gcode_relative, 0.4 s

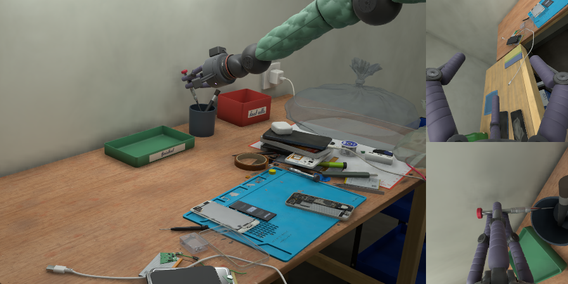R 63 -1014 145, 6 -90 -43, -69 27 -67, 13. L 456 29 280, 26 -95 -18, -91 -17 -38, 102. Camera 1168 79 564, -69 -62 -36, -68 73 5

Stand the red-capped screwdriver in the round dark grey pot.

T1 G91 G1 X-9.6 Y14.2 Z-34.6 A0.0 B0.0 C0.0 S0.0
